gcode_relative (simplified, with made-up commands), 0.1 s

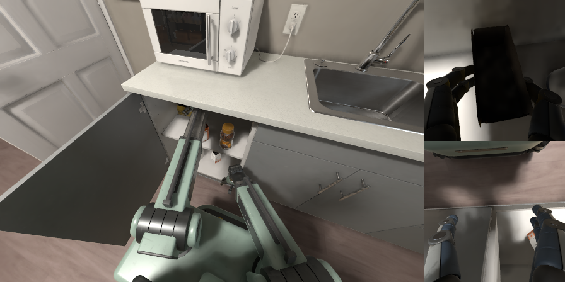R 403 35 370, 11 -4 -99, 0 100 -4, 126, tips 0 -75 146, 12 74 147, -12 74 147. L 741 504 584, 12 66 -74, 98 -18 0, 63, tips 0 42 146, 12 -40 146, -12 -36 147. Camera 31 30 1237, 59 24 -77, 38 -93 0

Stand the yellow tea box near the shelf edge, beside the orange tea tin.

T2 G91 G1 X-8.6 Y-4.5 Z-0.2 A0.0 B0.0 C-2.0 S48.1
